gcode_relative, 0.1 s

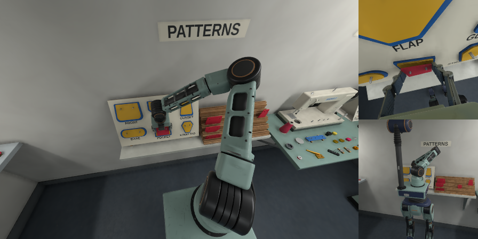R 494 146 138, 32 0 -95, 0 -100 0, 82. Base. Head -10 48. Camera -3 121 773, 66 -12 -74, -18 -98 0

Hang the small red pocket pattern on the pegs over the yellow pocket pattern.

G91 G1 X0.3 Y0.0 Z-0.2 A0.0 B0.1 C-0.4 S92.1
